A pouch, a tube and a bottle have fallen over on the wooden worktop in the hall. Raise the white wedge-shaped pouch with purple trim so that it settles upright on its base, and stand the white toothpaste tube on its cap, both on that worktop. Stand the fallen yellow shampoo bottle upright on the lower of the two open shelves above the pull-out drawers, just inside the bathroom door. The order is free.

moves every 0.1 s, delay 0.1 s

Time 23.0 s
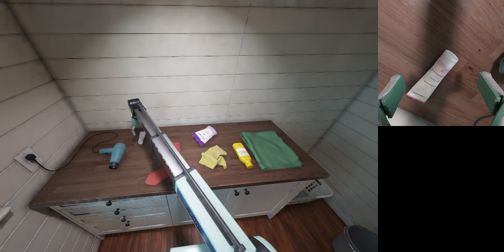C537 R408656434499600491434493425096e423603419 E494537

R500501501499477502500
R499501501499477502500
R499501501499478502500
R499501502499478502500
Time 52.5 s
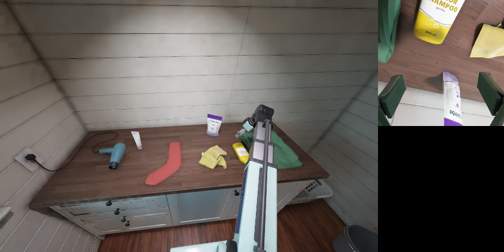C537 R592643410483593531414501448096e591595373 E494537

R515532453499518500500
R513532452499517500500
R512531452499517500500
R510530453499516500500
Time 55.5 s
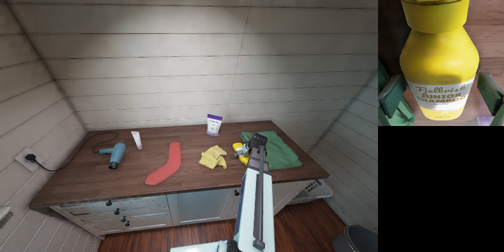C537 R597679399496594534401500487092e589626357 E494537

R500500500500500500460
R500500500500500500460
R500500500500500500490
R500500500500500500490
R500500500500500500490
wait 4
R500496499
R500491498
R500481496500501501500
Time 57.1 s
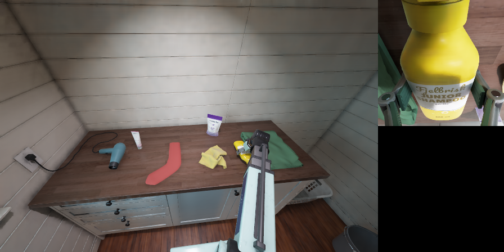C537 R597671398495594534401498490074e589620356 E494537

R496471501503516511500
R496473503503517513500
R496473503503518513500
R496473503503518514500
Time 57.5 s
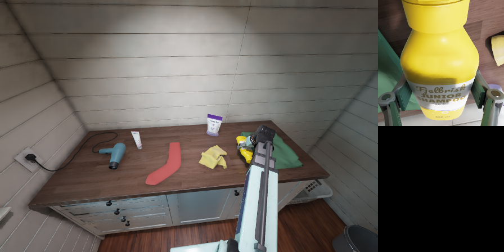C537 R596660398490592538401486507074e590612354 E494537

R495472503503518514500
R496472502502517515500
R496472502502517515500
R496471501502517515500
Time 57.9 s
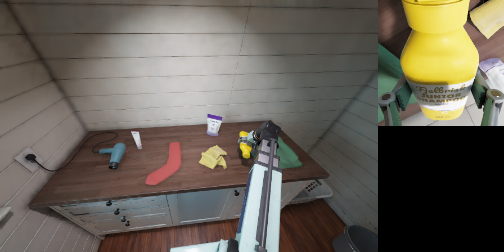C537 R594650399483588544409469528074e592605352 E494537

R495471501501516515500
R495470500501516515500
R495471500501515516500
R495470499501515516500
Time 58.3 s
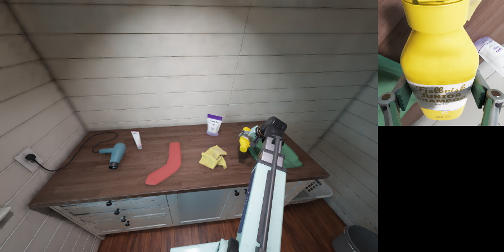C537 R592640399477584549424453545074e594599350 E494537

R495469499500515516500
R494469498500515517500
R494468498500515517500
R494468497499515517500
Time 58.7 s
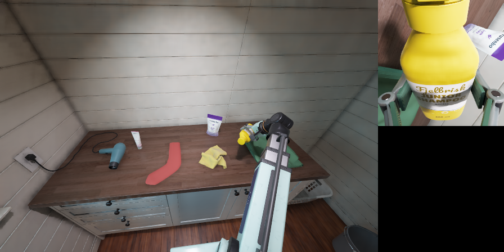C537 R591629399471579554445440557074e595593347 E494537

R494467497499514517500
R494467496499513518500
R494467495499513518500
R493466494498512519500
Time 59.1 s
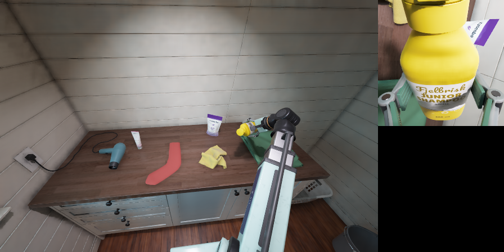C537 R588618398465572559470431566074e596586344 E494537

R492466493497512519500
R492465493497512519500
R492465492497512519500
R492465491496511520500
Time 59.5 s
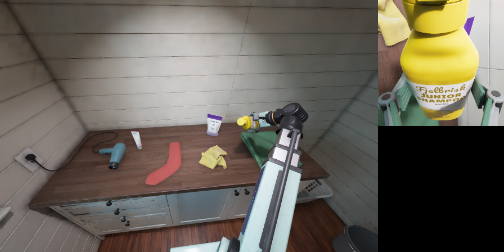C537 R585604395457565563501430572074e597578340 E494537

R491465490496510520500
R491464490496509520500
R491463489496509520500
R490464487495509520500
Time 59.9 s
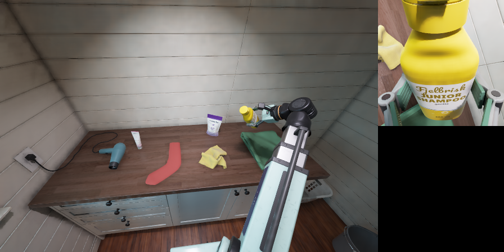C537 R583593392452558566524436573074e598573337 E494537

R490463486494508520500
R489463485493508520500
R489463484493507521500
R488464483493506521500
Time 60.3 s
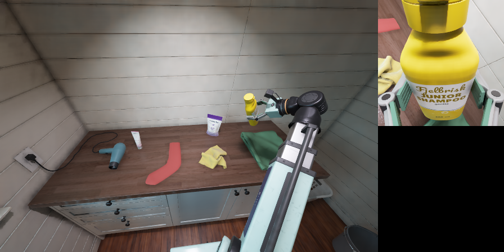C537 R579580387446550567546451574074e598565332 E494537

R488464482493506520500
R488464481492505520500
R487465480491504520500
R487466480491504519500
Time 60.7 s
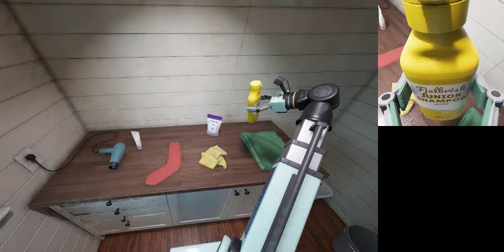C537 R574566380438541567563475573074e597557325 E494537

R488469481491503518500
R490474483493502515500
R492480487495501511500
R495488493497501506500
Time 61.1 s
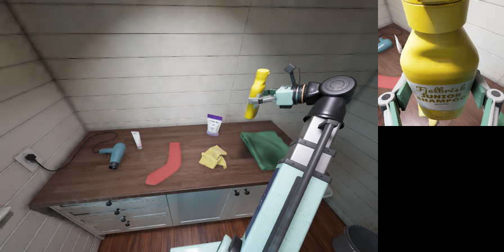C537 R570555373433535566569496572074e596552321 E494537

hold
hold
R500499500500500501500
hold
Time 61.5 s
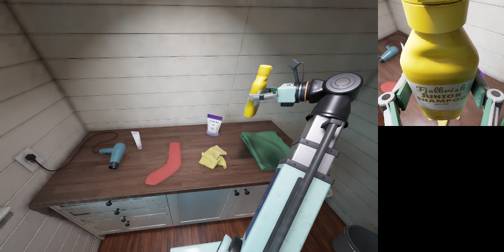C537 R569554372432534565569500572074e596551321 E494537

hold
hold
B499500497
B498500493
B496500488
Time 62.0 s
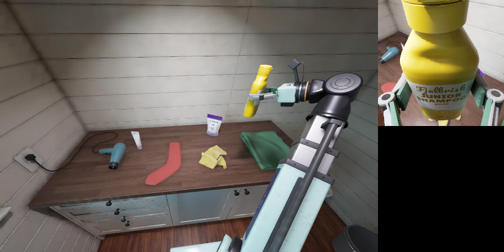C537 R569553372432533565569501572074e596551320 E494537

B494500483
B492500478
B490500474
B488500469
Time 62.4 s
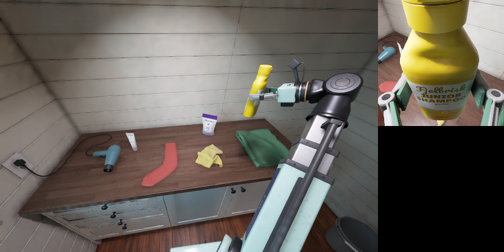C537 R569553372432533565569501572074e597551319 E494537

B485499464
B482498459
B480497455
B477496451
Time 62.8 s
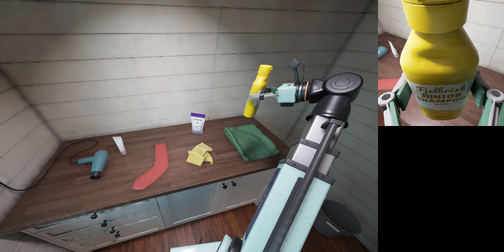C537 R569553372432533565569501572074e596551320 E494537

B474495447
B471493443
B468491440
B465489436
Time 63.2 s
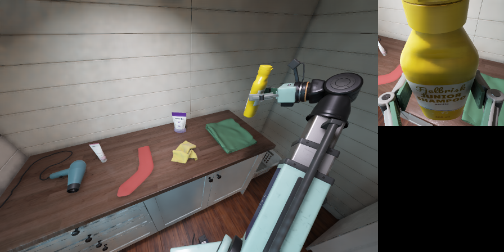C537 R569553372432533565569501572074e596551321 E494537

B462486433
B459482430
B457478427
B455474424
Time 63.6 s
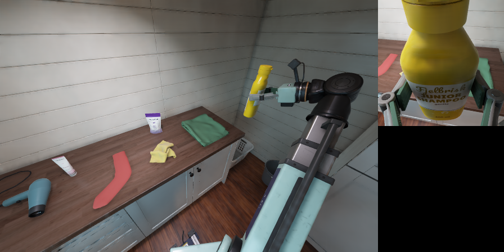C537 R569553372432533565569501572074e596551320 E494537

B453470422
B453465421
B453460419
B454456417
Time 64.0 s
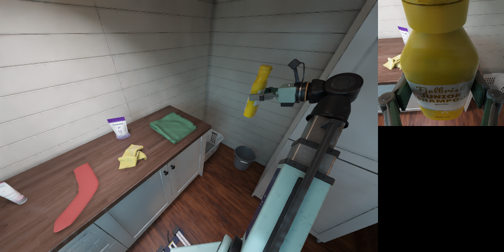C537 R569553372432533565569501572074e601551317 E494537

B455452416
B457448415
B460444414
B464441414
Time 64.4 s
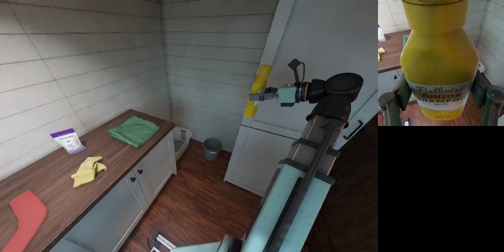C537 R570553372432533565569501572074e596551321 E494537

B468439414
B472437414
B476436415
B481436416
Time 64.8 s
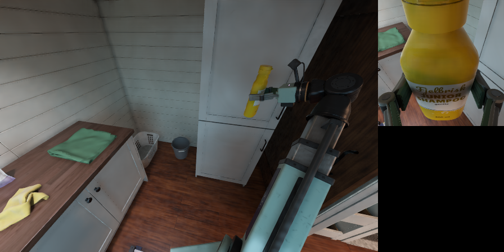C537 R569553372432533565569501572074e596551321 E494537

B486437417
B490439418
B494441420
B498444422
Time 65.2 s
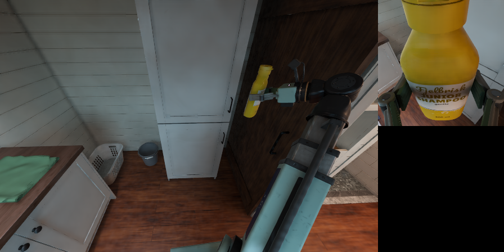C537 R569553372432533565569501572074e596551321 E494537

B502447424
B504451427
B506455429
B509459432
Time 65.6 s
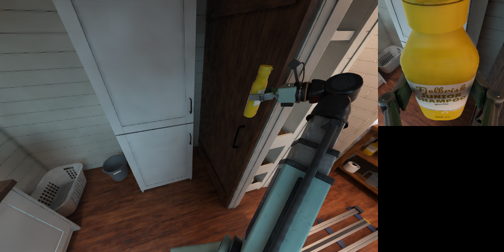C537 R569554372432533565569501572074e596551320 E494537

B510463436
B510466439
B511470442
B511475446
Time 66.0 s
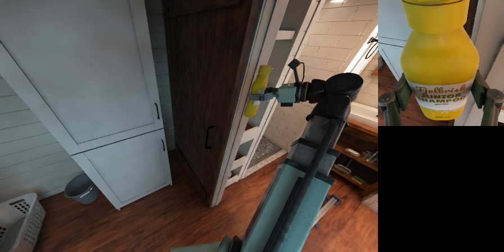C537 R569553372432533565569501572074e599551321 E494537

B510478451
B510481455
B510484459
B508487463
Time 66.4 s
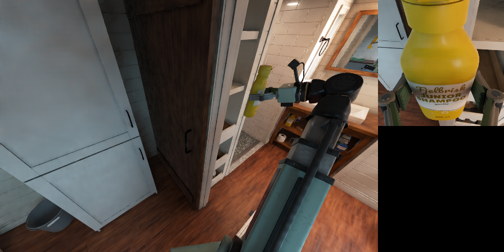C537 R569553372432533565569501572074e598551320 E494537

B507489468
B506491472
B505493477
B504495482
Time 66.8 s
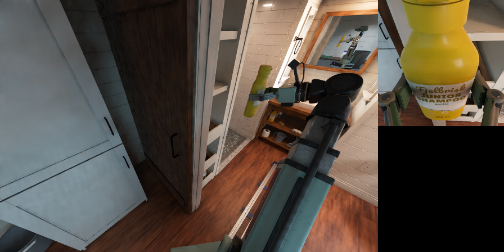C537 R569553372432533565569501572074e596551320 E494537

B503497487
B502498492
hold
hold
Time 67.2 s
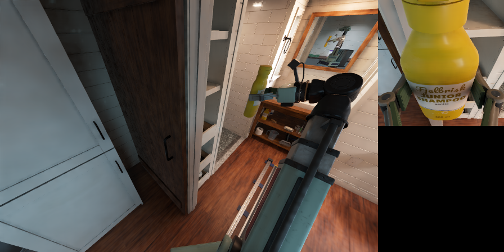C537 R569553372432533565569501572074e596551321 E494537

hold
hold
hold
R498499506
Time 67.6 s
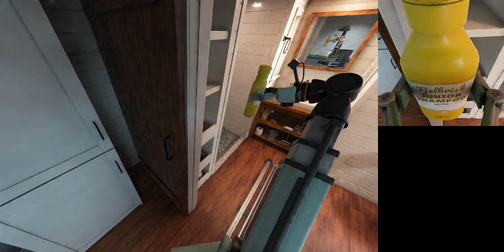C537 R569553372432533565569501572074e596551321 E494537

R496499514
R492499527
R488500539
R485500551
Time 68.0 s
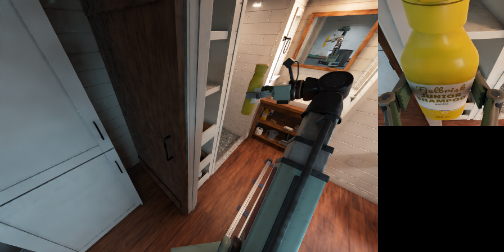C537 R567553381432533565569501572074e594551328 E494537

R483499560
R482499564
R481499565
R480499565
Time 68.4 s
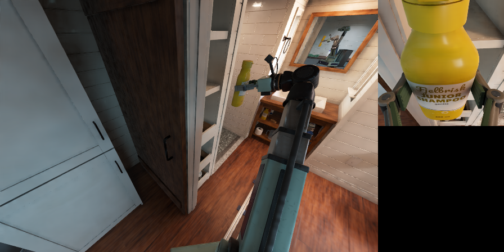C537 R561553400432533565569501572074e591550342 E494537

R480498565
R481499566
R481499566
R480499565
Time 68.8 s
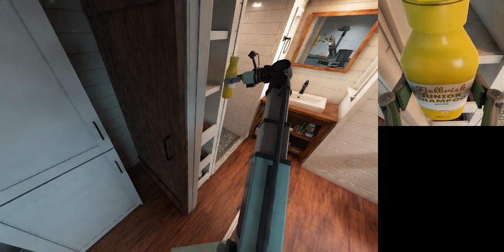C537 R554553423432533565569501572074e586548364 E494537

R479498564
R476499561
R473500557
R468500551
